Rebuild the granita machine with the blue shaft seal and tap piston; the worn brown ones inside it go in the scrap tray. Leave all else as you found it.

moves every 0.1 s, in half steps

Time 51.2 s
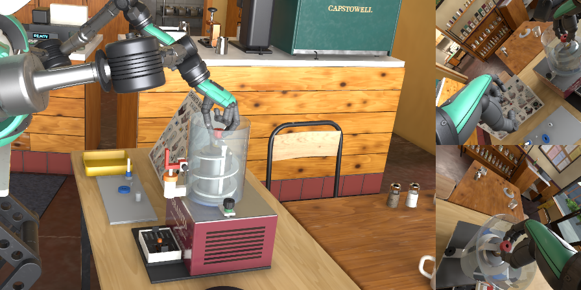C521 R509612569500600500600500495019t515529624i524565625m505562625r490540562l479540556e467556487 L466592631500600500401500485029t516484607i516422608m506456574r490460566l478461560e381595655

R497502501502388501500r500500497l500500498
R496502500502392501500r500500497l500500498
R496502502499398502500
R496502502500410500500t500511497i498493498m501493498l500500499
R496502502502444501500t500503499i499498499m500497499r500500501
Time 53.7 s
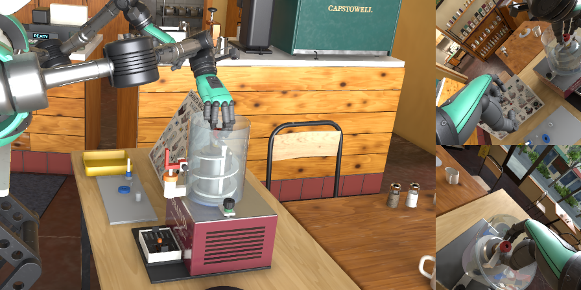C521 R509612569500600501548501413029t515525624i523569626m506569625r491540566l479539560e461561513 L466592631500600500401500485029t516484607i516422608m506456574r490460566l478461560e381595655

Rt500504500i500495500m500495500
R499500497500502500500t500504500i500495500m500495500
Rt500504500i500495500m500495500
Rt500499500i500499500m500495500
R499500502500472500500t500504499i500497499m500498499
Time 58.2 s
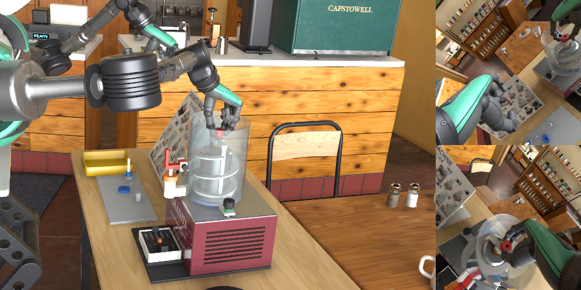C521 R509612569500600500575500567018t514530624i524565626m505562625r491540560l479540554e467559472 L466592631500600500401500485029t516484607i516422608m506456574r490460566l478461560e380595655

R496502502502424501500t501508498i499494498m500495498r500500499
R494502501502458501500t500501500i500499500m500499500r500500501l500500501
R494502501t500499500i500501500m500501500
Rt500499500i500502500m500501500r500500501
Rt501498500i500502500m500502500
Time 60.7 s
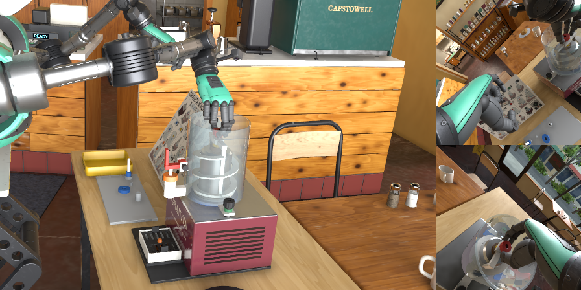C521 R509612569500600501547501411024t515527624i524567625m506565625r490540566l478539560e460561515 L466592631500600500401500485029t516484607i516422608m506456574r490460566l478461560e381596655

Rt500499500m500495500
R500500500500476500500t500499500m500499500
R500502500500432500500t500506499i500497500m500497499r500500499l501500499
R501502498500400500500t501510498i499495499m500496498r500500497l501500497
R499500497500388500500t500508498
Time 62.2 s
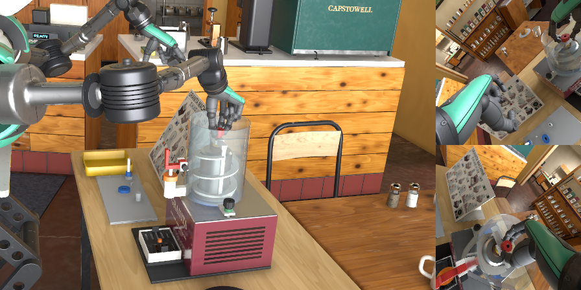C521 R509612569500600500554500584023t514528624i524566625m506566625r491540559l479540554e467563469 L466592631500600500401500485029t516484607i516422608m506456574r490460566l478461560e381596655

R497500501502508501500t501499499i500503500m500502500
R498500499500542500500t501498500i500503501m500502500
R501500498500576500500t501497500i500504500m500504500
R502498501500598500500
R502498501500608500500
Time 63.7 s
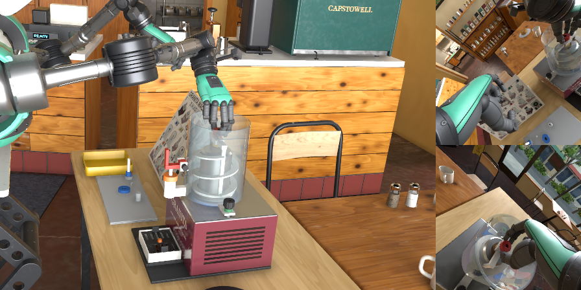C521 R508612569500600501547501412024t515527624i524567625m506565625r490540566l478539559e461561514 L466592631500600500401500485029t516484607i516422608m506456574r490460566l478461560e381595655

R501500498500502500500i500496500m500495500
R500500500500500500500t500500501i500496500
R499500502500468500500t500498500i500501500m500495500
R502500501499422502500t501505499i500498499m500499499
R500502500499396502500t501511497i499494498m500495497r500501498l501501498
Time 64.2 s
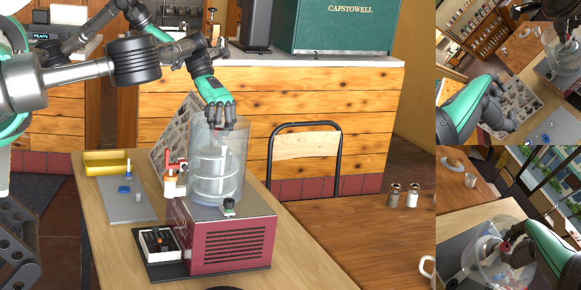C521 R509612569500600500575500434021t515528624i524565625m506562625r490540566l478539559e463558507 L466592631500600500401500485029t516484607i516422608m506456574r490460566l478461560e381596655

R500502500500388500500t501517495i499491497m500493496r500500497l501501497
R499500502500388500500r500500497
R499500502500388500500t501515496r500500497l501501498
R496500502502388501500i498491498r500500497l501501498
R496500502501388503500m500492497r500500497l500500498
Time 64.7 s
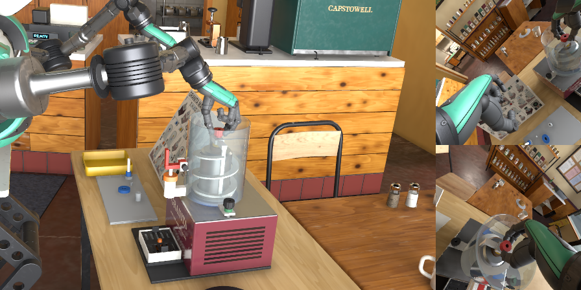C521 R509612569500600500595500531019t515530624i524565625m506562625r490540561l479540555e467557480 L466592631500600500401500485029t516484607i516422608m506456574r490460566l478461560e381596655

R496502502500392500500r500500497l500500498
R494502501500400500500
R494502501502420501500t501508498i499494499m500495499
R494502501502456501500t500501500i500499500m500499500r500500501l500500501
R494500501501486503500t501499500i500501500m500501500
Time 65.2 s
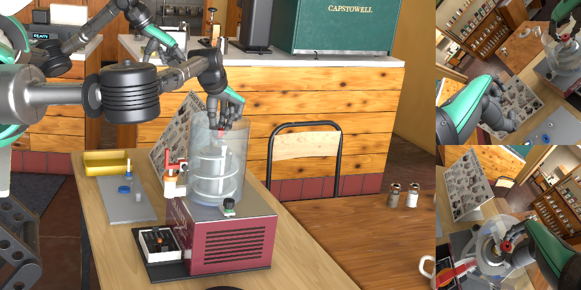C521 R509611569501600501554499584021t514529624i524566626m506563625r490540560l479540554e467563469 L466592631500600500401500485029t516484607i516422608m506456574r490460566l478461560e381596655

Rt501499500i500502500
R494502501499500502500t501498500i500502500m500502500
Rt500498500i500503500m500502500
R497502501t500495500i500504500m500506500r500500502l500500501
Rm500506499r500500503l500500502
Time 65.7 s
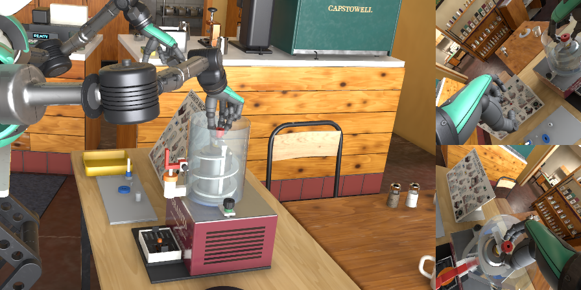C521 R508611569501600501554499584028t515526624i524570626m506568625r490540561l478540555e467564469 L466592631500600500401500485029t516484607i516422608m506456574r490460566l478461560e381595655

Rm500506499r500501503l500500503
R500500500500516500500m500502500r500501503l500500502
R500500500500550500500m500500501r500500502l500500502
R500498500500580500500r500500502
R500498500500598500500m500499500
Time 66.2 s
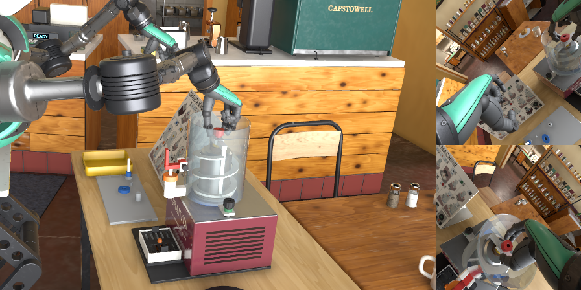C521 R508612569500600500583500555034t514523624i524571626m506572626r490541565l478540558e467560471 L466592631500600500401500485029t516484607i516422608m506456574r490460566l478461560e381595655

R500498500500608500500r500500501l501499502
R502498501500612500500l501499501
R502498501498614499500
R502498501498614499500
R499498502498612499500
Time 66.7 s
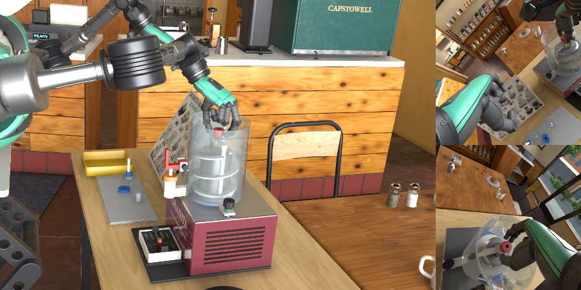C521 R509612569500600502590501457034t515523624i524571626m506572625r490540566l479539559e466556494 L466592631500600500401500485029t516484607i516422608m506456574r490460566l478461560e381595655

R497498501498612499500
R497498501498608499500t500501500i500497500m500498500
R497500501498572499500t500504500i500494500m500495500
R497500501500528500500i500494500
R499500497499506502500i500494500m500495500
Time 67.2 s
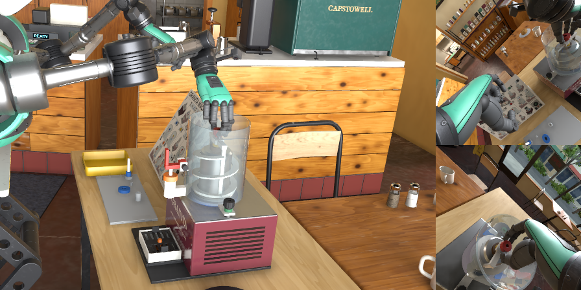C521 R509612569500600501547501412026t515526624i524567626m506567625r490540566l479539559e461561514 L466592631500600500401500485029t516484607i516422608m506456574r490460566l478461560e381595655

Rt500503500i500499499m500495500
R498500499500500500500t500503500m500495500
R499498502500496500500t500498500m500495500
R499498502500460500500t500502500i500498500m500499499
R500500500500416500500t501508498i499495499m500496498r500500498l500500499e524464421
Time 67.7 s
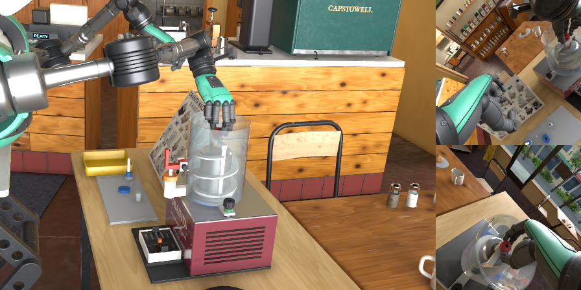C521 R508612569500600500563500423023t515527624i524565625m506564626r490540566l479539559e462560512 L466592631500600500401500485029t516484607i516422608m506456574r490460566l478461560e381596655

R499502497500392500500t501514497i499492499m500493497r500500497l500500497
R499500497500388500500t501516496i499492498m500492497
R498500499499388502500r500500497l501501497
R497502501499388502500t500516496i499491498m500492497r500500497
R497502501502388501500m500491497l501501498
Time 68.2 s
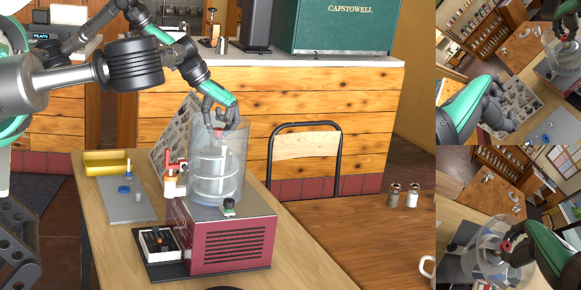C521 R509611569500600500600500505019t516529624i524564625m506563625r490540562l479540555e467555484 L466592631500600500401500485029t516484607i516422608m506456574r490460566l478461560e381595655

R497502501502388501500r500500497l500500498
R497502501501394503500
R496502502501402503500t500515495i498491497r500501497l500500498
R497498501502426501500
R497492501503462499500
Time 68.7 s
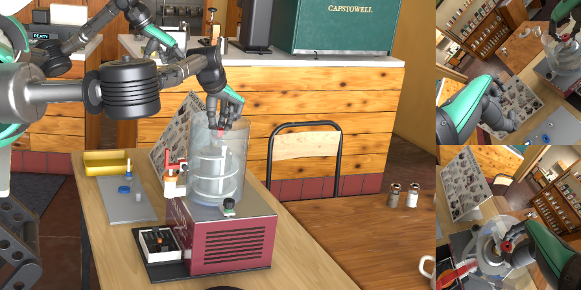C521 R509611569500600500556500583020t514529624i524563625m506564626r491541558l479540552e467562469 L466592631500600500401500485029t516484607i516422608m506456574r490460566l478461560e381596655

R497486501502488501500t502516496r499501498l500501499
R496482500
R498484499
hold
hold
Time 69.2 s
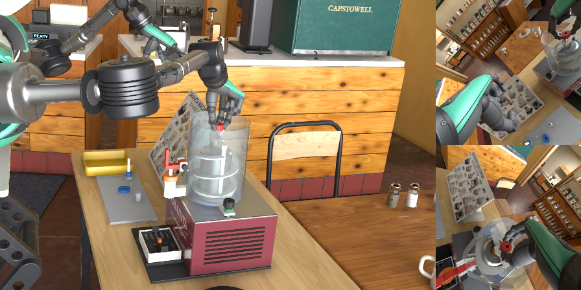C521 R508608569500600501554499584020t514528624i524563625m506563626r490542556l478541551e467562469 L466592631500600500401500485029t516484607i516422608m506456574r490460566l478461560e381595655

R500500500
hold
R498492499
R498480499
R498460499
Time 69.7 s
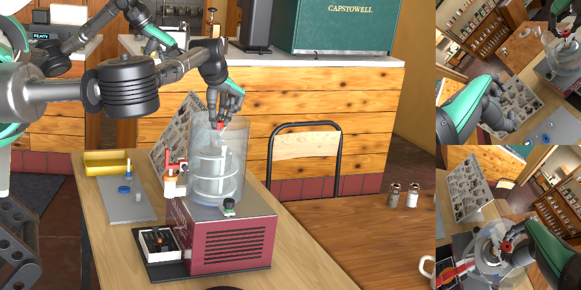C521 R508605569500600501554500584020t514528624i524563625m506563626r490542556l478541551e467561469 L466592631500600500401500485029t516484607i516422608m506456574r490460566l478461560e381595655

R499436497t503517495r500501500l500501499
R494432475500502500500
R485452438500508500500
R477476409500512500500
R474496396500512500500e465498409
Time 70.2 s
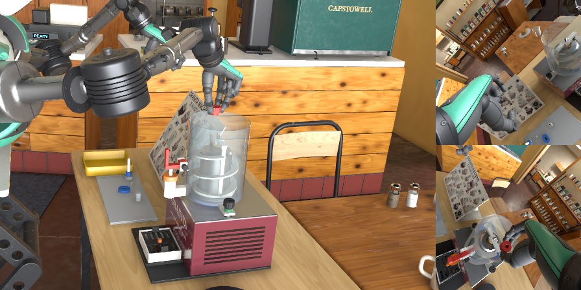C521 R505593558500600501558499581020t516528624i524563625m506563626r490543556l478542551e463557459 L466592631500600500401500485029t516484607i516422608m506456574r490460566l478461560e381595655

R473506393499512502500
R472510395499514502500
R473514397499514502500
R473518397499514502500
R474530403499514502500
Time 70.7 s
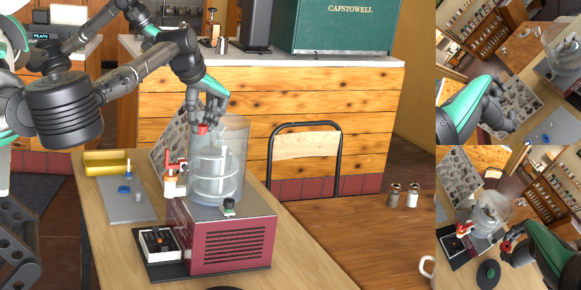C521 R497597527501600501569499572020t516528624i524563625m506562626r490543556l478542551e449562434 L466592631500600500401500485029t516484607i516422608m506456574r490460566l478461560e380595655

R474548410499514502500t500517495i499492498m499492497
R477568424499512502500
R480584442499512502500
R484596461499510502500
R488602478497508501500
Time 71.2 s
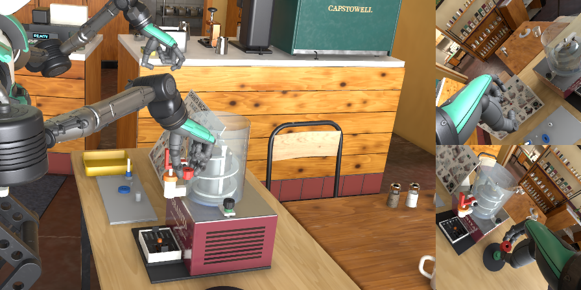C521 R492618511500600501576500564019t515528624i524563625m505563626r490543556l478542551e434571420 L466592631500600500401500485029t516484607i516422608m506456574r490460566l478461560e381595655

R491606487498508499500
R492606490500508500500
R490606489500508500500
R490606489500508500500
R492606490500508500500
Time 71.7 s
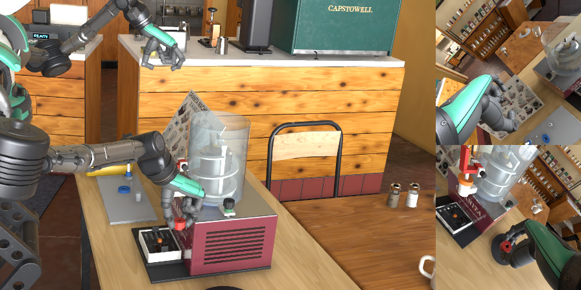C521 R490644508500600500581500559019t515528624i524563625m505563626r490543556l478542551e433576420 L466592631500600500401500485029t516484607i516422608m506456574r490460566l478461560e381595655

R491604492501508498500e519512512
R491604492501508498500
R492604490501508498500
R490606489500508500500
R491602492500508500500
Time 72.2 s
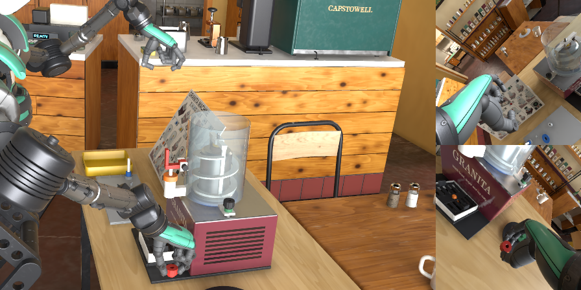C521 R488676505500600500585500552019t515528624i524563625m505563626r490543556l478542551e440582425 L466592631500600500401500485029t516484607i516422608m506456574r490460566l478461560e380595655

R493582496500508500500
R496554500e494548506
R497534501501502498500e471560493
R496530495501502498500e463558491
R499526497501502498500e467550496
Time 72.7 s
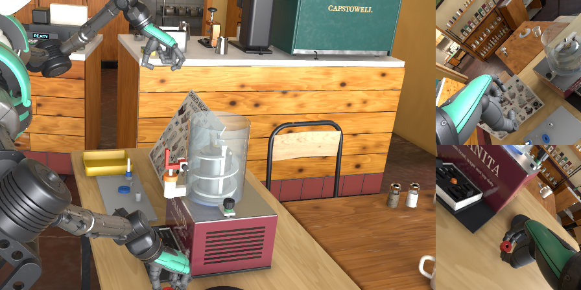C521 R487689505500600500587500550019t515528624i524563625m505563626r490543556l478542551e437595426 L466592631500600500401500485029t516484607i516422608m506456574r490460566l478461560e381595655

R499526497500502500500e472544499
R500522500e476538501
R500518500t500510497i499495498m500495498e481528500
Rt500502500i500499500m500499500e488514500
Rt500499500i500501500m500501500
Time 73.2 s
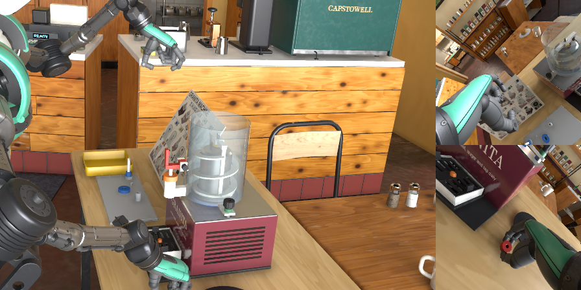C521 R487693505500600500587500549021t515527625i524564626m505563626r490543556l478542551e432603426 L466592631500600500401500485029t516484607i516422608m506456574r490460566l478461560e381595655

Rt500499500i500502500m500502500
Rt500498500i500502500m500502500
Rt500498500i500503500m500503500
Rt500494500i500507500m500508500r500499502l500498502
Rt500492500i500509500m500510500r500497504l500499503
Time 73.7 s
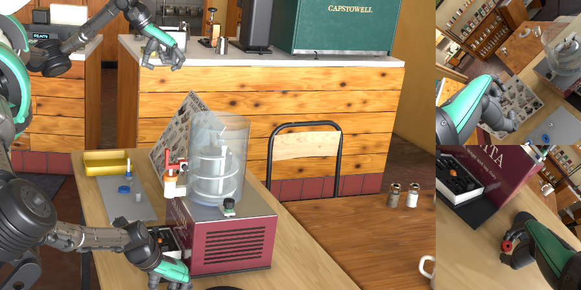C521 R487693504500600500587500549029t515524625i524568625m506568626r490542557l478542551e432604426 L466592631500600500401500485029t516484607i516422608m506456574r490460566l478461560e381595655

Rt500494500r500498506l501498506
Rm501504500r500499504l500500504
Rl500500502
Rr500500502l500500502
Rr500500502
Rr500500502
Rr500500502l500500501
Rr500500502
hold
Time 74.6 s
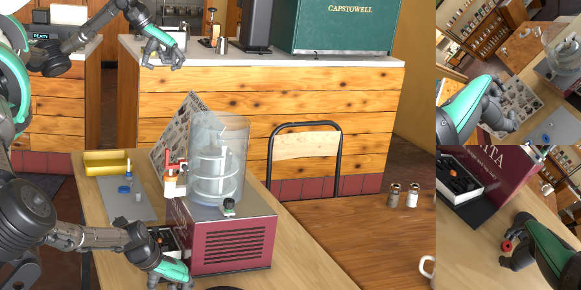C521 R487693504500600500587500549042t515518625i524575626m506576626r490540565l478540558e432604426 L466592631500600500401500485029t516484607i516422608m506456574r490460566l478461560e381595655

R500494500l501499501
R500484500
R500464500
R500436500
R502414501500502500500
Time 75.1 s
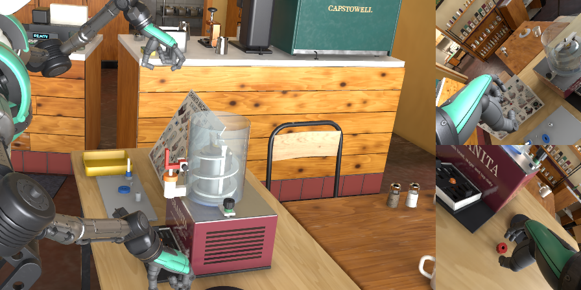C521 R487686504500600500587500549042t515518625i524575626m506576626r490540566l479539559e432599424 L466592631500600500401500485029t516484607i516422608m506456574r490460566l478461560e381595655

R506400506
R507394512500504500500
R509390515500504500500
R508392517499504502500
R510392518499504502500
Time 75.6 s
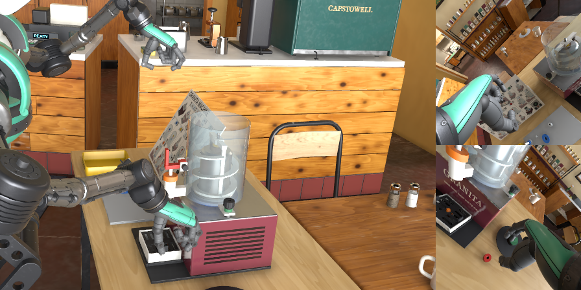C521 R489657508501600500589499546042t515518625i524575626m507576626r490540566l479539559e432589421 L466592631500600500401500485029t516484607i516422608m506456574r490460566l478461560e381595655

R511392516502504501500
R511390516502504501500
R510390518500504500500
R510392518499504502500
R510392518499506502500
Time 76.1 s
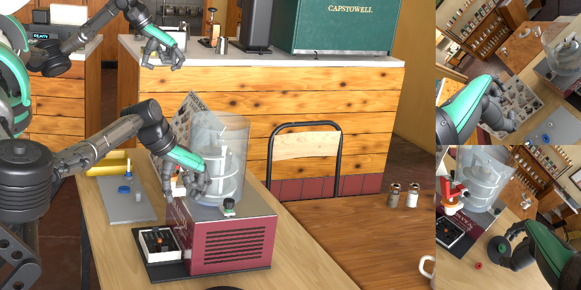C521 R491631512500600501590499543042t515518625i524575626m507576626r490540566l479539559e436585423 L466592631500600500401500485029t516484607i516422608m506456574r490460566l478461560e381595655

R510392521
R512396526500504500500
R516402539500506500500
R520412558498506499500
R524430577498506499500
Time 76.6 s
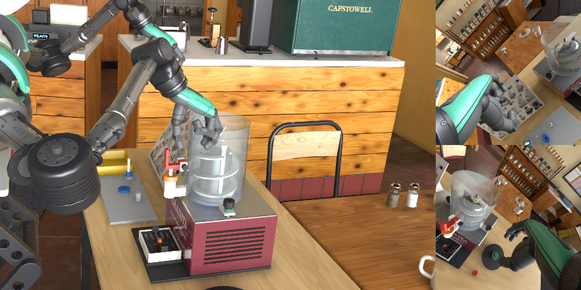C521 R495601522500600501593500538042t515518625i524575626m507576626r490540566l479539559e451587437 L466592631500600500401500485029t516484607i516422608m506456574r490460566l478461560e381595655

R528454594
R528478601500502500500
R528492605500502500500
R528500605501504498500
R528506605
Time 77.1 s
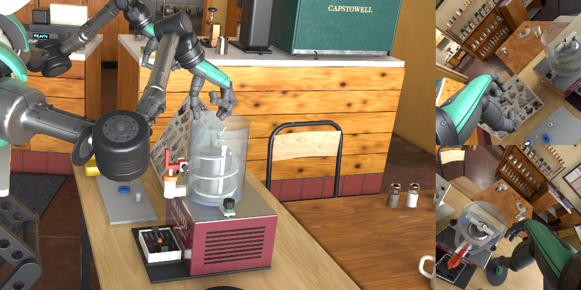C521 R503595548499600500594501535042t515518625i524575626m507576626r490540566l479539559e466585465 L466592631500600500401500485029t516484607i516422608m506456574r490460566l478461560e381595655

R529512604501502498500
R525526592501502498500
R518552561
R511568528
R504558505
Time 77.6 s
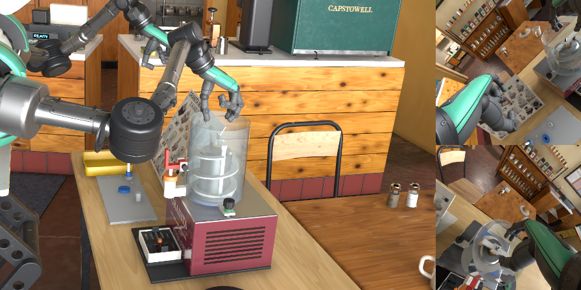C521 R508602568499600500594501534042t515518625i524575626m507576626r490540566l479539559e468586482 L466592631500600500401500485029t516484607i516422608m506456574r490460566l478461560e381595655

R501534498
R501514498
hold
hold
hold
